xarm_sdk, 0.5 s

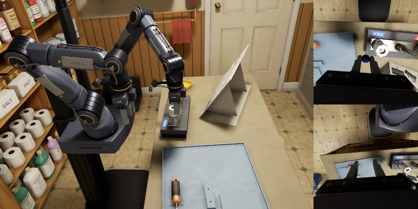R 251 -313 300, 0 1 -100, 0 100 1, 42. L 420 -108 177, 0 0 -100, 6 100 0, 24. Base. Camera 489 -1052 867, -14 81 -57, 99 10 -10
right.set_servo_cartesian([251.3, -313.1, 300.3, 179.6, 0.2, -179.8])
right.set_gripper_position(328)
left.set_servo_cartesian([420.3, -108.0, 176.6, -179.9, 0.2, 176.3])
left.set_gripper_position(189)
base.move(0.0, 0.0, 0.0)

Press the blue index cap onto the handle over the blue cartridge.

right.set_servo_cartesian([251.5, -312.9, 300.4, 179.6, 0.2, -179.8])
left.set_servo_cartesian([400.5, -54.7, 176.8, -180.2, -0.1, 176.3])
left.set_gripper_position(0)
base.move(0.0, -0.1, 0.0)
